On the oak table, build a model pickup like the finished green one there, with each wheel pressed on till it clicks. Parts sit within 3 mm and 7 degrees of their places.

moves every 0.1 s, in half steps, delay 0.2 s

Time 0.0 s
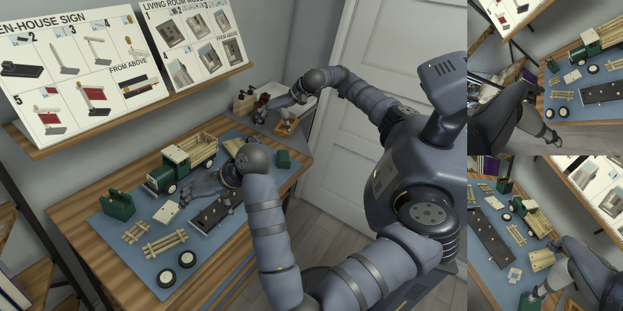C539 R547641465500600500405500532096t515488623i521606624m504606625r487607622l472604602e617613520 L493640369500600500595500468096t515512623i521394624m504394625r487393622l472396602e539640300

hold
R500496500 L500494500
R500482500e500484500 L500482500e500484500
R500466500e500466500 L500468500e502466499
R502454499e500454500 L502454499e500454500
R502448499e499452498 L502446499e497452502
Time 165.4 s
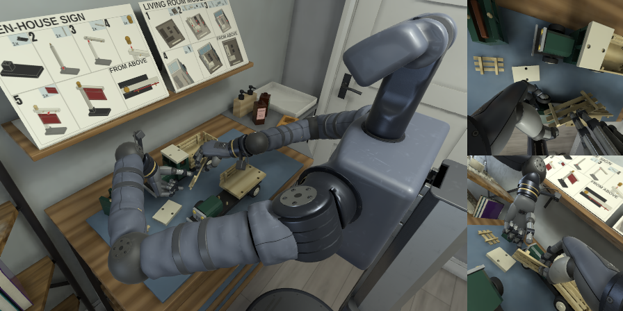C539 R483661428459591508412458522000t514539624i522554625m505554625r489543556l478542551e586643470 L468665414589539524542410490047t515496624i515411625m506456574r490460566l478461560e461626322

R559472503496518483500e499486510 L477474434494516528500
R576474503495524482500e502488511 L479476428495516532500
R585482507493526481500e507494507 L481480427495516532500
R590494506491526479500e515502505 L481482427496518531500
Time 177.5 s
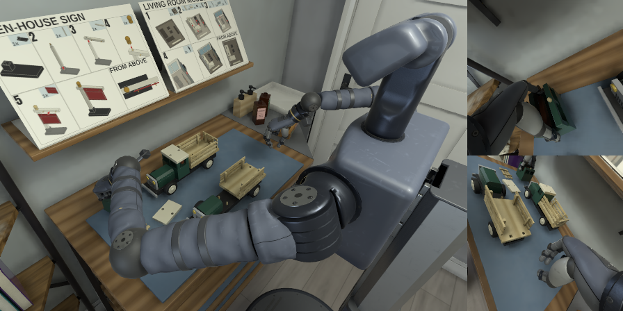C539 R554669475500600500401500512016t514532624i524562626m507562625r490540566l479539559e657610476 L411684411500600500591500458087t514504625i523401626m506402626r490458556l478459552e460625324

L533482503500536500500
L533484503500538500500
L533484503500536500500e496484479
L534484502501536497500
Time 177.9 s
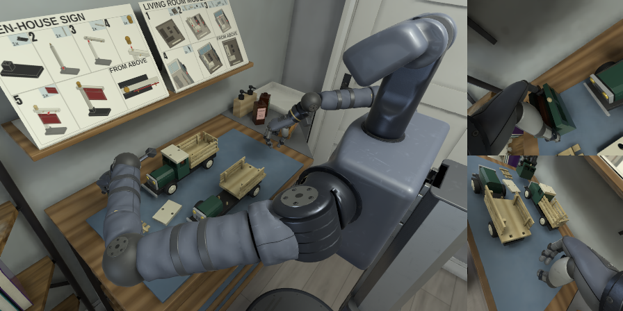C539 R554669475500600500401500512016t514532624i524562626m507562625r490540566l479539559e657610476 L417678411499600500580501439087t514504625i523401626m506402626r490457556l478458551e460623319

L534486502501538497500
L533484503500538500500
L533486503500536500500
L533486503500536500500
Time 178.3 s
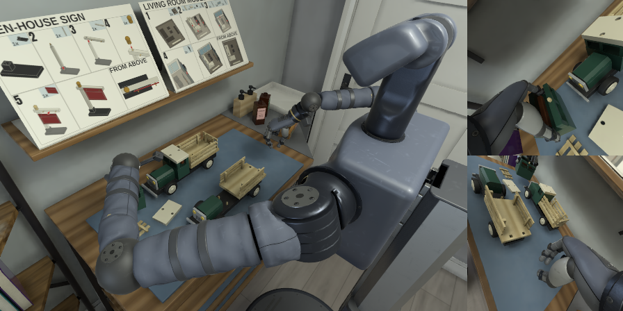C539 R554669475500600500401500512016t514532624i524562626m507562625r490540566l479539559e657610476 L424675412500600500560500420087t514504625i523401626m506402626r490457556l478458551e459620315

L534486502500536500500
L535486503502538499500
L534488502502538499500
L534488502500536500500
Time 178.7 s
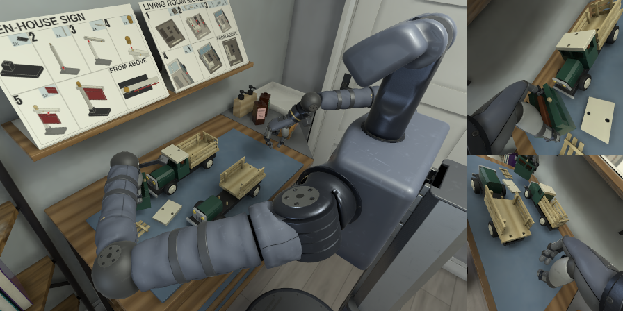C539 R554669475500600500401500512016t514532624i524562626m507562625r490540566l479539559e657610476 L431673413499600500535500406087t514504625i523401626m506402626r490457556l478458551e459619312

L534488502500536500500
L534488504500538500500
L535488503499538498500t503462500
L535488503499536498500e498494511
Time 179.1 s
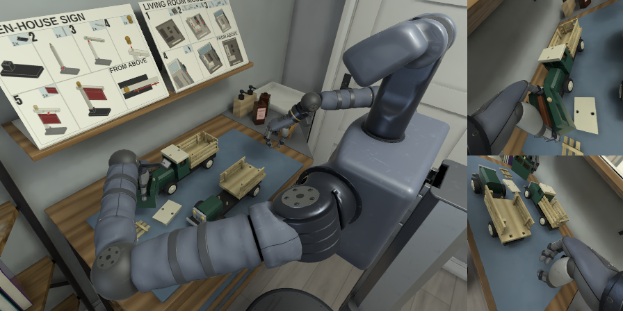C539 R554669475500600500401500512016t514532624i524562626m507562625r490540566l479539559e657610476 L439670413499600501508501400087t514504625i523401626m506402626r490457556l478458551e459618312

L534488502500536500500
L533488503500538500500
L533488503500538500500
L534490502500536500500
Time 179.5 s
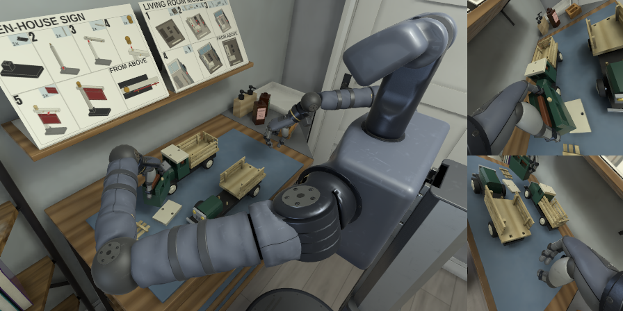C539 R554669475500600500401500512016t514532624i524562626m507562625r490540566l479539559e657610476 L446668414500600500480500402087t515504625i523401626m506402626r490457556l478458551e459618314

L535490503500536500500
L535490503500536500500
L535490503500536500500
L534490502499538498500
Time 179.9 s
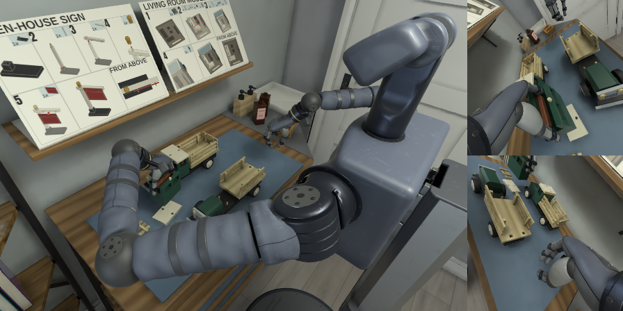C539 R554669475500600500401500512016t514532624i524562626m507562625r490540566l479539559e657610476 L454666415500600500453500411087t515504625i523401626m506402626r490457556l478458551e458619318

L535490503499538498500
L535492503500536500500
L535492503500536500500e499494527
L534490502500536500500
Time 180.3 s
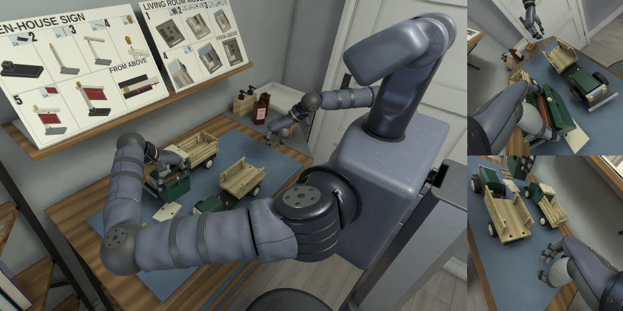C539 R554669475500600500401500512016t514532624i524562626m507562625r490540566l479539559e657610476 L461664415500600500430501428087t515504625i523401626m506402626r490457556l478458551e458619324

L535490503500536500500
L535494503499536498500
L535494503499538498500
L535492503500538500500
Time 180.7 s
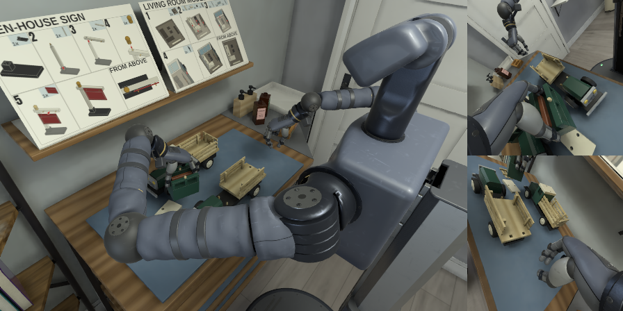C539 R554669475500600500401500512016t514532624i524562626m507562625r490540566l479539559e657610476 L469663416500600501414500450087t515504625i523401626m506402626r490457556l478458551e458619330

L535492503500536500500
L536492501500536500500
L536494501500536500500
L535494503500536500500e507492536
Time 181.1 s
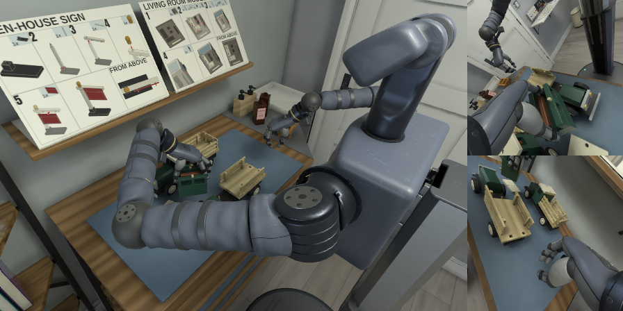C539 R554669475500600500401500512016t514532624i524562626m507562625r490540566l479539559e657610476 L477661417501600500403501476087t515504625i523401626m506402626r490457556l478458551e459619337

L535494503500538500500t501461500i499515502m501517499e508490538
L535494503500538500500
L535496503499536498500
L535494503498536501500
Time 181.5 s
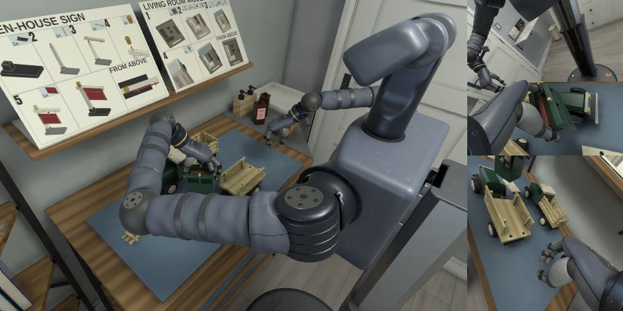C539 R554669475500600500401500512016t514532624i524562626m507562625r490540566l479539559e657610476 L484660417501600500400501504087t515504625i523401626m506402626r490457556l478458551e461618345

L537494502498536501500
L537496502500536500500
L535496503500538500500e512486537
L535496503500536500500e508472535
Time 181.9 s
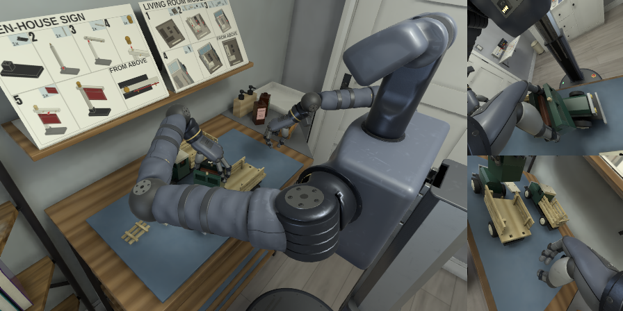C539 R554669475500600500401500512016t514532624i524562626m507562625r490540566l479539559e657610476 L492660418501600499405501531087t514504625i524401626m507402626r490457556l478458551e464618353

L532500501500532500500e507470529
L527506501499526498500e508474528
L518514502499518498500t503461500e509488521
L511524502500510500500e508504512
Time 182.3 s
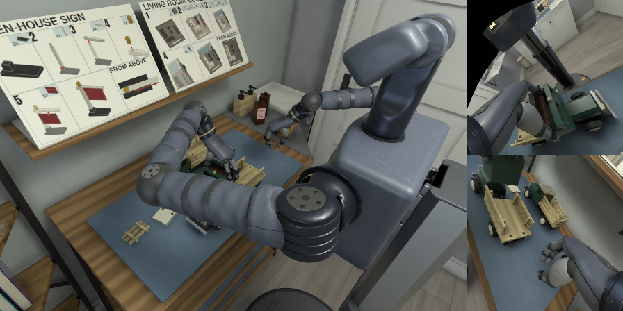C539 R554669475500600500401500512016t514532624i524562626m507562625r490540566l479539559e657610476 L500660419500600499417501555087t514504625i524401626m507402626r490457556l478458551e466613360

L506534501e507514507
L503540501
L504544502
L502542503
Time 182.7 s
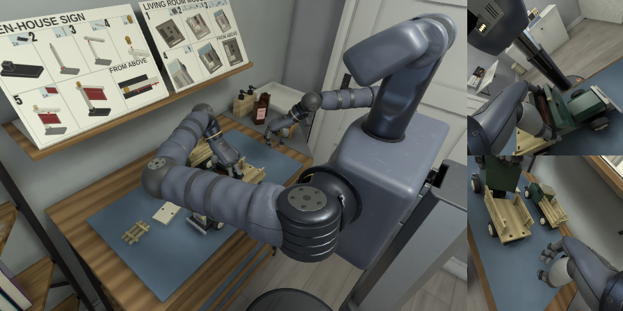C539 R554669475500600500401500512016t514532624i524562626m507562625r490540566l479539559e657610476 L503665420501600499422502563087t514504625i524401626m507402626r490457556l478458551e468613364

L502530503
L501518502
hold
hold
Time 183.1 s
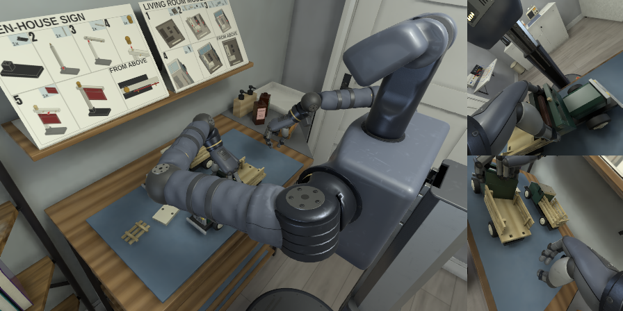C539 R554669475500600500401500512016t514532624i524562626m507562625r490540566l479539559e657610476 L503674420501600499422502563087t515504625i524401626m507402626r490457556l478458551e470618364

L502498499
hold
hold
L500498500498502501500
L501496497495502503500
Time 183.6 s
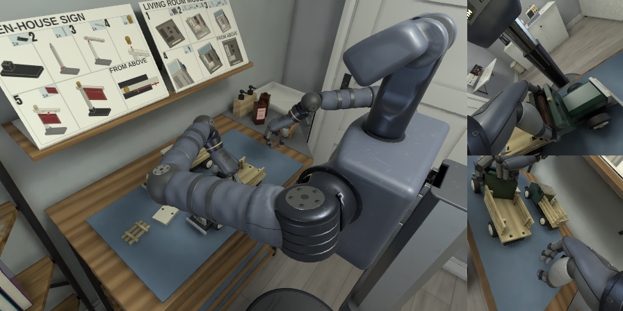C539 R554669475500600500401500512016t514532624i524562626m507562625r490540566l479539559e657610476 L503675420501600499422501563087t515504625i524401626m507402626r490457556l478458551e470618364

L501496497495500503500t504461500i498514502
L502496499495500503500
hold
hold
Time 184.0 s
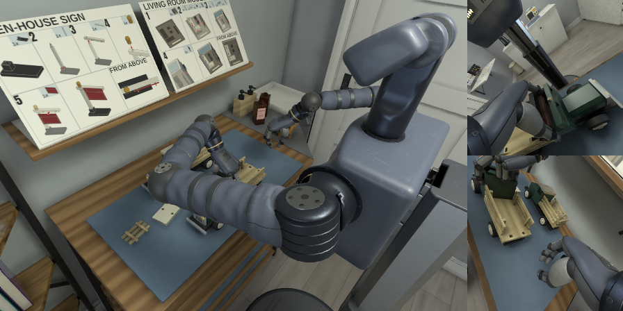C539 R554669475500600500401500512016t514532624i524562626m507562625r490540566l479539559e657610476 L503674420499600496422502563087t515504625i524401626m507402626r490457556l478458551e470618365

hold
L500500500
L500504500t501461500m500517499
L502506499498502501500
L502506499
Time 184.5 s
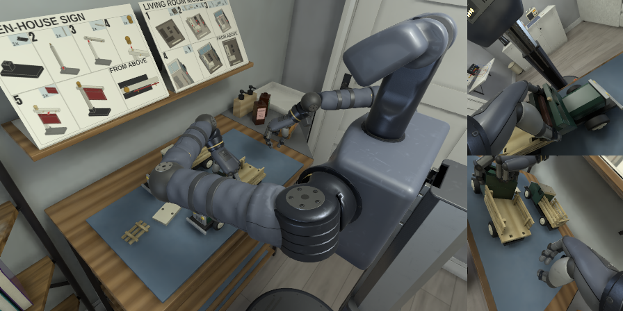C539 R554669475500600500401500512016t514532624i524562626m507562625r490540566l479539559e657610476 L503674420498600495423502563087t516504625i523401626m507403626r490457556l478458551e471618366

L500506500
L500506500
L500506500
L500506500
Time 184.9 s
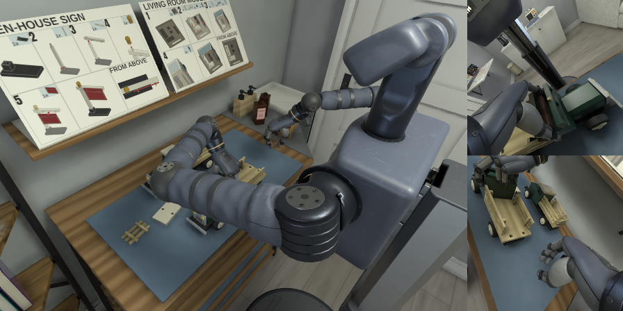C539 R554669475500600500401500512016t514532624i524562626m507562625r490540566l479539559e657610476 L503676420498600494423502564087t516504625i523401626m506403626r490457556l478458551e471618367

L500508500
L500508500
L499508498t500460500
L499506498
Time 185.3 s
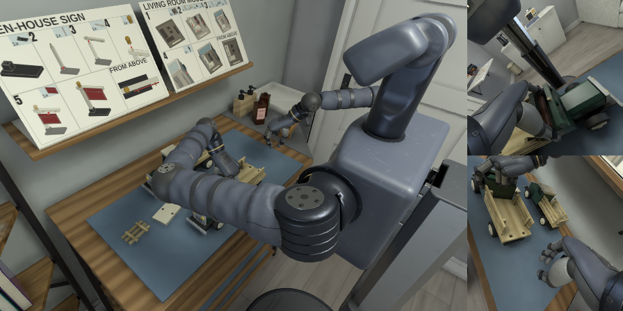C539 R554669475500600500401500512016t514532624i524562626m507562625r490540566l479539559e657610476 L503678420498600494423502564087t516504625i523401626m506403626r490457556l478458551e472619367

L500504500
hold
hold
L500498500
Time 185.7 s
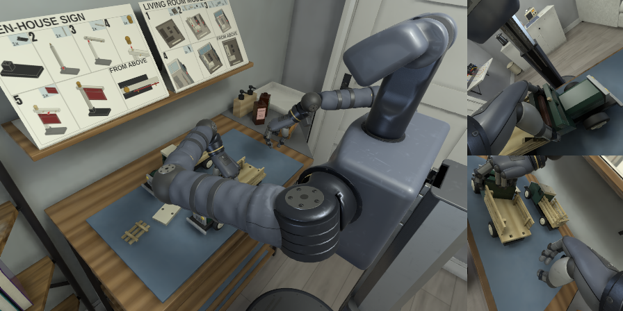C539 R554669475500600500401500512016t514532624i524562626m507562625r490540566l479539559e657610476 L503679420498600494423502564087t515504625i523401626m506402626r490457556l478458551e472620367

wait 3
L500500500t501476502i500508502m500510500
Lt500496501i500501500m500502500
Lt500501500i500499500m500499500
Lt500502500i500498500m500498500
Lt500502499m500496500
Lt500501500m500497500
hold
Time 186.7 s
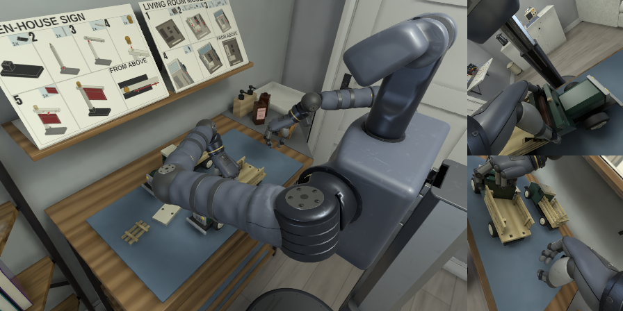C539 R554669475500600500401500512016t514532624i524562626m507562625r490540566l479539559e657610476 L503679420498600494423502564092t515508624i524400626m507401626r490457556l478458551e472620367

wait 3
Li499499499
hold
hold
Li500498499
Li500497499
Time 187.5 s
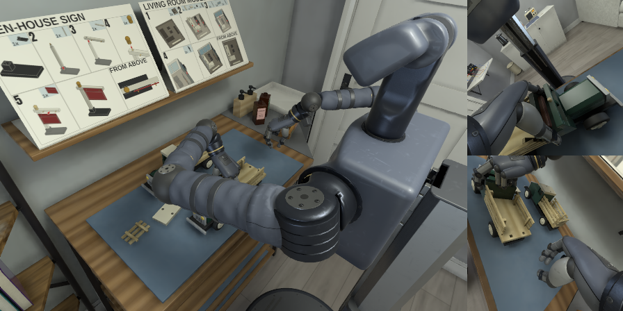C539 R554669475500600500401500512016t514532624i524562626m507562625r490540566l479539559e657610476 L503679420498600494423502564094t515509624i523401626m507398626r490457556l478458551e472620367

hold
hold
Li500497499
hold
hold
hold
Li501497499
hold
hold
Li500499499
Li499500500
Li499500500
R500500500 Li500499500
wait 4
Lt500501500i500499500m500497500r500501502l500501501
Lt500502500i500498500r500502504l501502503
Lt500502499i500497499r500503505l501502505
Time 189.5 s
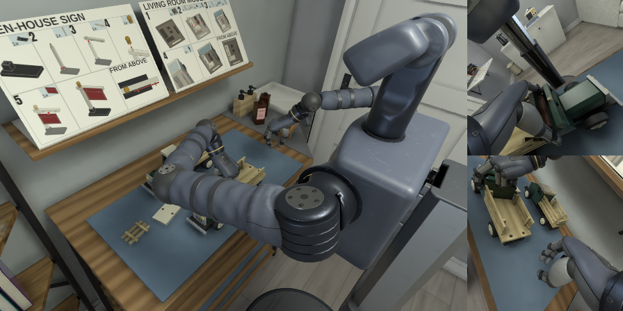C539 R554669475500600500401500512016t514532624i524562626m507562625r490540566l479539559e657610476 L503679420498600494423502564095t515509624i523399626m507398626r490457556l478458551e472620367

Lr500501506
hold
Lt501501500i500499500r500500504l500500502
Lm500499500r500500502
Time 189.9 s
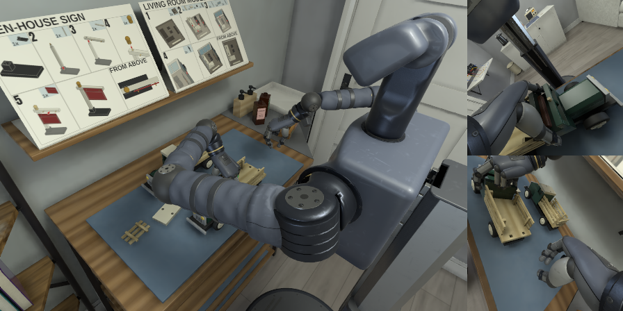C539 R554669475500600500401500512016t514532624i524562626m507562625r490540566l479539559e657610476 L503679420498600494423502564096t514510623i523396625m507395626r490460562l479461556e472620367

Lr500500502l500500502
L500498500r500500502
L502494499l500500502
L503484501
L501468502
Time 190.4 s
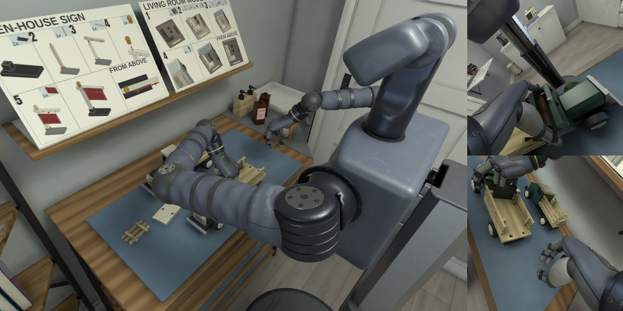C539 R554669475500600500401500512016t514532624i524562626m507562625r490540566l479539559e657610476 L503679420498600494423502564096t515511623i523396625m507394626r490459566l478461558e472620367

L499454503
L498446501501496502500l501500500
L497446495500490500500
L490458488500482500500
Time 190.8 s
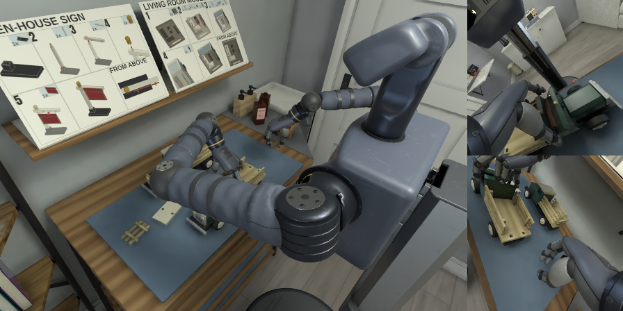C539 R554669475500600500401500512016t514532624i524562626m507562625r490540566l479539559e657610476 L503671420498600494423502564096t515511623i523396625m507394626r490460566l478461559e471618367

L483472480500474500500e474486460
L478484474502468499500e470490450
L476490470502464499500
L473494470500462500500
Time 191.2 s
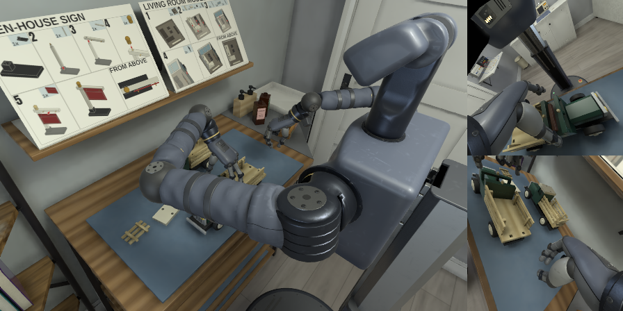C539 R554669475500600500401500512016t514532624i524562626m507562625r490540566l479539559e657610476 L501663417498600494414501551096t515511623i523396625m507394626r490460566l479461559e467614362

L473494470500462500500
L475494469502462499500
R499496498t501493500i500507500m500507500 L476496470502462499500
R491488494500502500500t501485500i500515500m500515500 L476496470500462500500
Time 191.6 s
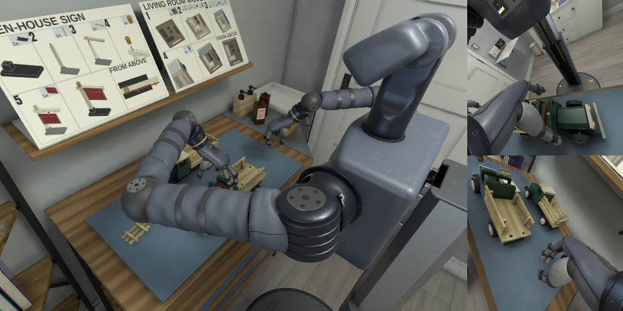C539 R554669475500600500401500512016t514532624i524562626m507562625r490540566l479539559e657610476 L495662411500600495403501525096t515511623i523396625m507394626r490460566l479461559e461614348

R480474487500504500500t500477500i500523500m500523500 L475496469500462500500
R464458478500504500500t500475500i500525500m500525500 L473496470502462499500e490492433
R449448469500506500500 L473498470502462499500e492488429
R436446460500506500500t500490500 L473498470500462500500
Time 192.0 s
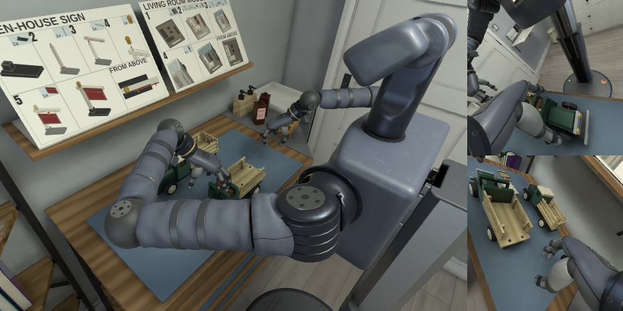C539 R551665473500600500401500514050t515515624i524580626m507580625r490540566l479539559e655612476 L490661404501600496400501496096t515511623i523396625m507394626r490460566l479461559e458614333

R430452455500506500500 L473498470500462500500
R424460452500508500500 L473498470500462500500
R420468449500508500500 L475498469501462502500
R419476448501506502500 L475498469501462502500
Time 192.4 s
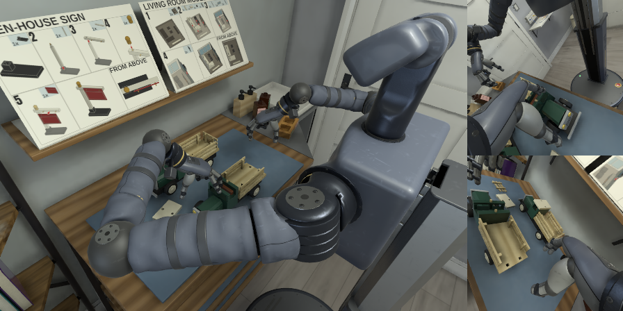C539 R537654465500600500402500518077t515501624i524593626m507593625r490540566l479539559e640622481 L484660398502600497406501467096t515511623i523396625m507394626r490460566l479461559e457612318

R419482448501506502500 L475500469502462499500
R416488447500508500500 L476500470502462499500
R416492447500508500500 L476500470501462502500
R416498447500506500500 L474502471501464502500
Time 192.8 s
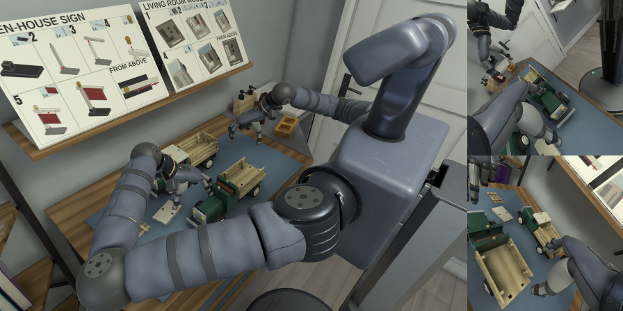C539 R519649453500600500403500524077t515501624i524593626m507593625r490540566l479539559e613630483 L479660391503600498419501441096t515511623i523396625m507394626r490460566l479461559e459610304

R418504446501506502500e398502471 L475502469500462500500
R418510446501508502500 L475502469500462500500
R417514449501508502500 L476502470500462500500
R419520448500506500500 L476502470499462503500
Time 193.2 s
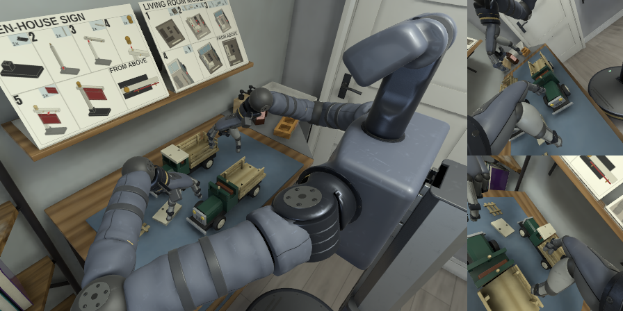C539 R500649442500600500404500529077t515501624i524593626m507593625r490540566l479539559e589632477 L473660384503600499439501421096t515511623i523396625m507394626r490460566l479461559e463608291

R420526449500506500500 L476502470499462503500
R421534451501508502500 L476504470500464500500
R425540453501508502500 L476504470500464500500
R427546454499508503500 L476504470500462500500
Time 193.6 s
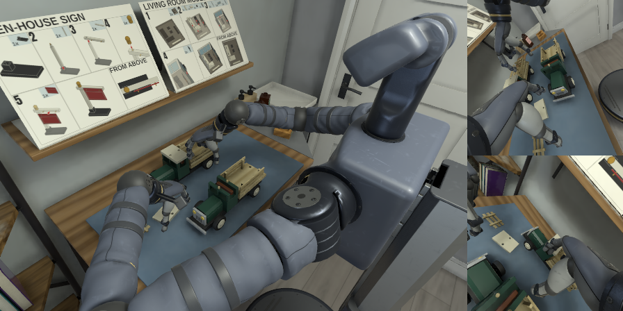C539 R483654430501600500406500534077t515501624i524593626m507593625r490540566l479539559e570633467 L468661378502600500464500407096t515511623i523396625m507394626r490460566l479461559e468605280

R431554456499506503500e454508447 L476504470501462502500
R438564459501506502500e459506448 L476506470501462502500
R443570463501506502500e462494456 L476506470498462501500
R448578467498508501500e463480465 L474506471498462501500
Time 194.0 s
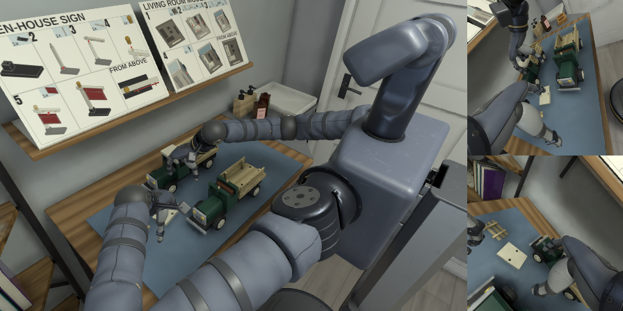C539 R467665420500600501408500539077t515501625i524593626m507593625r490540566l479539559e558635455 L462662371501600501492501400096t515511623i523396625m507394626r490460566l479461559e473601272

R455580474498508501500e465476468 L475506473500462500500
R465578482499506503500e474494464 L477508472500462500500
R474570486499506503500e485510462 L477508472499464503500
R485552491 L480506473499466503500
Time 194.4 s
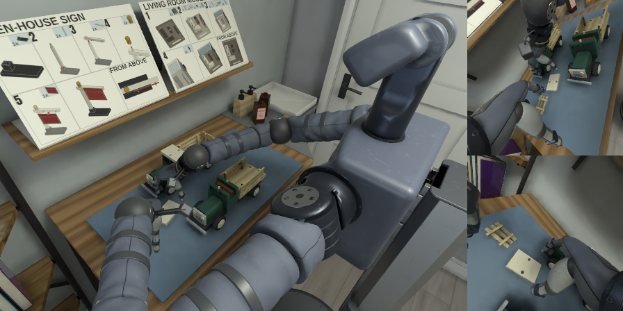C539 R456681413500600501410500544077t515501625i524593626m507593625r490540566l479539559e549632445 L457663365501600501521500402096t515511623i523396625m507394626r490460566l479461559e478598266

R492532495500502500500 L483506478500470500500
L489504486500478500500
L492502491500486500500
R501500502
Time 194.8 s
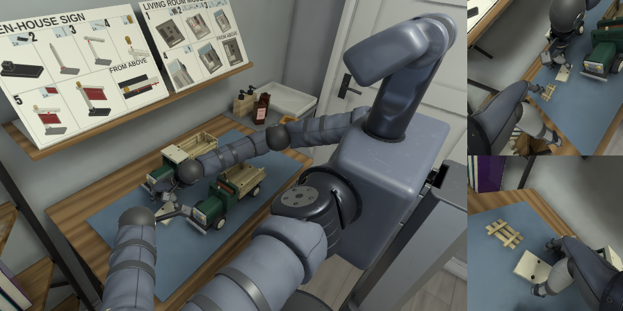C539 R453691411500600501411499546077t515501625i524593626m507593625r490540566l479539559e546633438 L453665360500600501543500410096t515511623i523396625m507394626r490460566l479461559e482596263

hold
hold
R501504502
R501512502
R501522502498500501500
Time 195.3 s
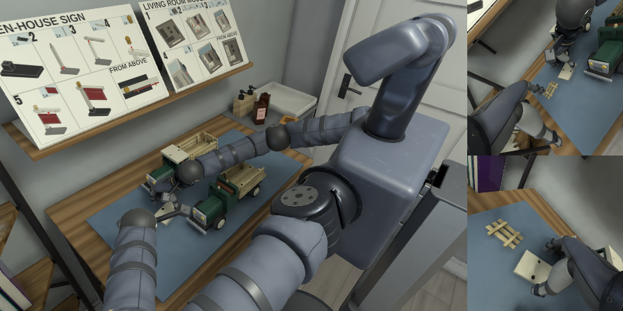C539 R453691411500600501411499546077t515501625i524593626m507593625r490540566l479539559e546634438 L452665359500600501547500412096t515511623i523396625m507394626r490460566l479461559e482596262

R502528499
R500528500 L500500500
R500526500t500503500i500497500m500497500
R500520500t500504500i500499500m500498500
